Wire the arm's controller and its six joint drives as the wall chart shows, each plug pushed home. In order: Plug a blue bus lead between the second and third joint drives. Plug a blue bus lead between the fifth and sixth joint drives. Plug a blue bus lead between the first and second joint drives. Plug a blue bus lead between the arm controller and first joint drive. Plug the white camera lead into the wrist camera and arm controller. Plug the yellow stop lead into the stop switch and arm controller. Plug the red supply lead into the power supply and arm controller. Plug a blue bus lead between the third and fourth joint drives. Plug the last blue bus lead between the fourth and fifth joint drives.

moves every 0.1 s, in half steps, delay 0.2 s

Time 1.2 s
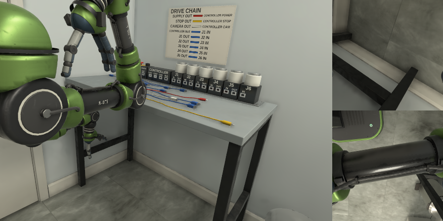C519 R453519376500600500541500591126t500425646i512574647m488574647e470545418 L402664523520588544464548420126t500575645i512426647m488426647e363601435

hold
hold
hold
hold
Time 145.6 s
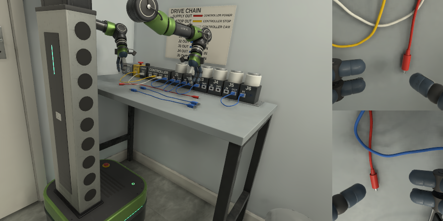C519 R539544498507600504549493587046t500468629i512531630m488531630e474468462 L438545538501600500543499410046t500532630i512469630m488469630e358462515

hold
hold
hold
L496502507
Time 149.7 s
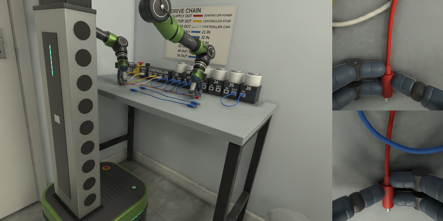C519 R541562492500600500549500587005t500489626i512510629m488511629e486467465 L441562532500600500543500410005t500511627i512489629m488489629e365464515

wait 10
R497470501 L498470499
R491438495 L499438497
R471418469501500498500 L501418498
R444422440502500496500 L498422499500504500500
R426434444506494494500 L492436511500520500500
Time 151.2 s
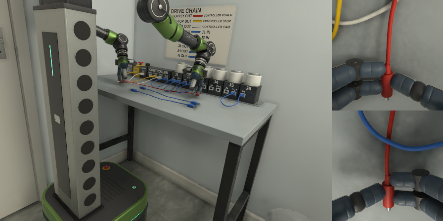C519 R540555491500600500549500587005t500489626i512511629m488512630e481468462 L441554532500600500543500410005t500511627i512489629m488488630e362463513

R420444471507488490500 L487446525500540500500
R427452509508482489500 L482454538500556500500
R435458533509478487500 L481456544499564502500
R442458548511478488500 L482458547501566503500
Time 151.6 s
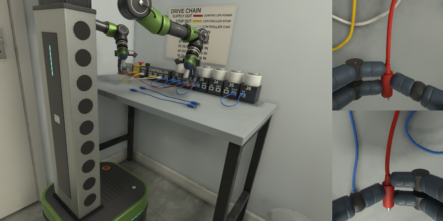C519 R528544485505600504544494590005t500489626i512511630m488512630e464467450 L439544535501600500526500403005t500511627i512489629m488488630e363463511

R445460552513476489500 L480458546502568501500
R446460550514478491500 L479460543510566494500
R448464547513478493500 L478462541517562486500
R449468543512480495500 L477470538521560482500
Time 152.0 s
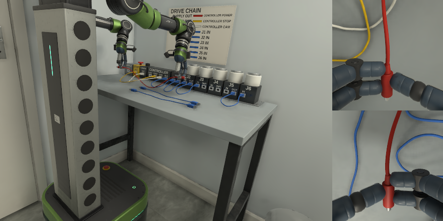C519 R518537494511599511531486594005t500489626i512511630m488512630e460465441 L436537543502600501487501401005t500511627i512489629m488488630e367464511

R450476546511480497500 L476478540523560483500
R449484548510480499500 L476488540523562487500
R448490549509478500500 L477496542524564493500
R447494551508476502500 L479500543522564498500
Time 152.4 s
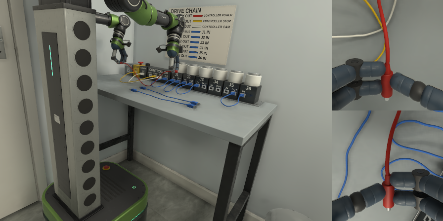C519 R510533501513597519519479596005t500489626i512511630m488512630e462464435 L432533550515598511454516413005t500511627i512489629m488488630e364463508

R447496551506476501500 L478502545520564504500
R447496553506476501500 L480502546516564509500
R447496553506478501500 L480502546514566512500
R447496553506478501500 L480502546509566516500
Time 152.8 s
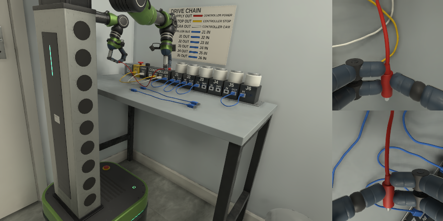C519 R501532511510597524506476597005t500489626i512511630m488512630e467465434 L429533558520597515425525438005t500511627i512489629m488488630e364463507

R447496553506478501500 L478502545506566519500
R447496551505478503500 L481502544502564522500
R448496549504478502500 L481502544498562524500
R449498548504478502500 L483502543493562526500
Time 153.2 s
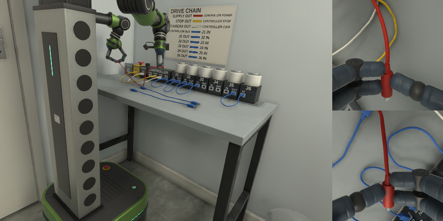C519 R492531520506596528493473596005t500489626i512511630m488512630e472466437 L425534566516598512406518472005t500511627i512489629m488488630e368464509

R451496549504478500500 L483502543488560527500
R452496547504478500500 L483500543489560524500
R451494549504478500500 L482500542492562519500
R448490549506478501500 L479496543497566510500
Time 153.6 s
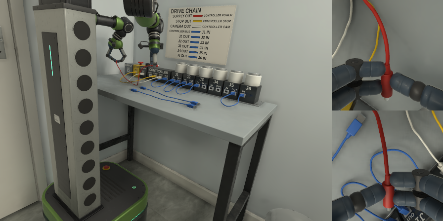C519 R483531528502595530481471594005t500489626i512511630m488512630e475467442 L422534573504600503400504507005t500511627i512489629m488488630e374466513

R445486552506478501500 L477492542497566505500
R445484552506478501500 L476486544499568502500
R446482550506478501500 L477484542502566501500
R455484542504482500500 L481486535503556499500
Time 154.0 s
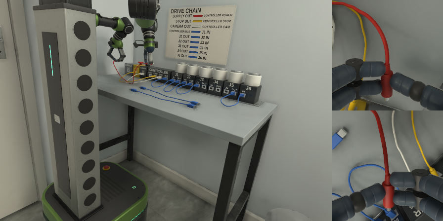C519 R474529537498594533469468590005t500489626i512511630m488512630e476468449 L419533581500600499410500544005t500511627i512489629m488488630e375466512

R467488532504486500500 L486490526503542499500
R481492519 L491494516503524499500
R492496507 L497496505502512501500
L498498499
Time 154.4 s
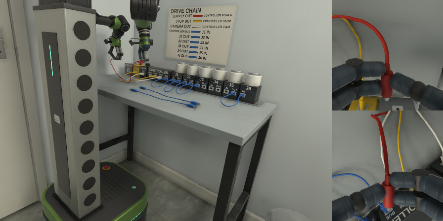C519 R468527544495594535461466586005t500489626i512511630m488512630e476468454 L416531586500600500426500567005t500511627i512489629m488488630e374465509

hold
hold
hold
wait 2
L501500498
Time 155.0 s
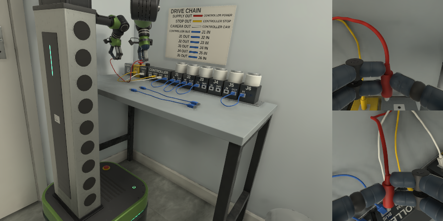C519 R468527544495593535461465585005t500489626i512511630m488512630e476468454 L416531586500600500427500568005t500511627i512489629m488488630e374465509

L502500496
hold
L499498497
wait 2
B503502500
B513509501
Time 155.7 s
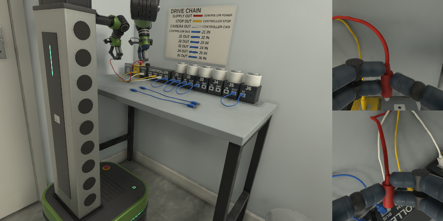C519 R468527544495593535461465585005t500489626i512511630m488512630e476468454 L416531586500600500427500568005t500511627i512489629m488488630e374465509

B523516501
B527519501
R500504513 B521514501
hold
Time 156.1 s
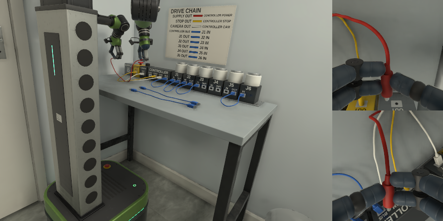C519 R468526550495593536461465585005t500489626i512511630m488512630e477468463 L416531592500600501427499568005t500511627i512489629m488488630e374465518

hold
hold
hold
hold
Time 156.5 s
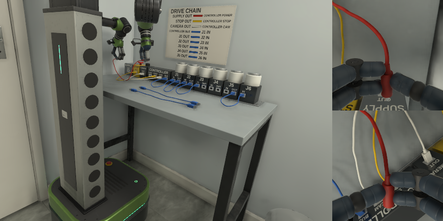C519 R468527558495594535461466585005t500489626i512511630m488512630e477468466 L416532600500600500427500568005t500511627i512489629m488488630e374465520

hold
hold
hold
hold
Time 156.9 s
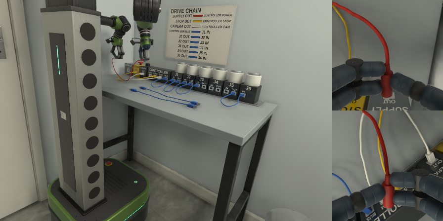C519 R468527555495593536461465585005t500489626i512511630m488512630e477468466 L416531598500600500427499568005t500511627i512489629m488488630e374465521

hold
hold
hold
hold
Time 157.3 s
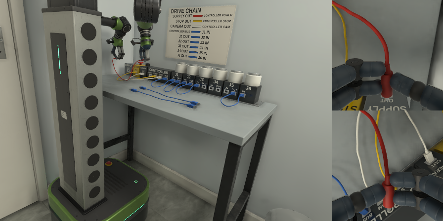C519 R468527556495593535461465585005t500489626i512511630m488512630e477468466 L416531598500600500427500568005t500511627i512489629m488488630e374465521

R499522502492500498500 L512526516
R497546501483500498500 L524554531
R498570499475500496500 L538586548
R498576499472498496500 L542602557
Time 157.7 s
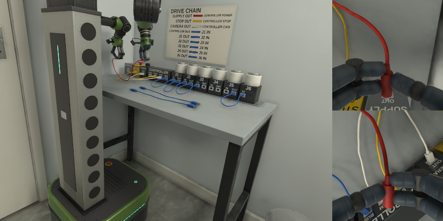C519 R468528556495594533461467586005t500489626i512511630m488512630e477468468 L417533599500600500427500568005t500511627i512489629m488488630e376466523

R498558499479498498500 L537596549
R498532499 L528576536
L516544517
L506520506501500498500
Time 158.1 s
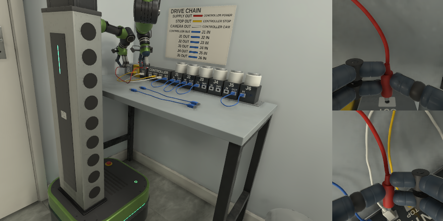C519 R468540556497598520459481589005t500489626i512511630m488512630e476468477 L424550608499600500427500568005t500511627i512489629m488488630e385468534

hold
hold
R501500498 L501498498
hold
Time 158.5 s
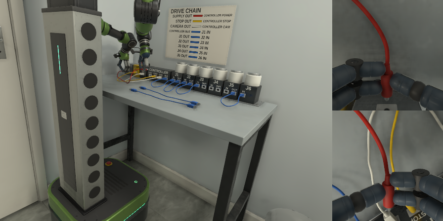C519 R468541556497598519459481589005t500489626i512511630m488512630e476468477 L425554610500600500427500568005t500511627i512489629m488488630e387468535

hold
hold
hold
L500498500
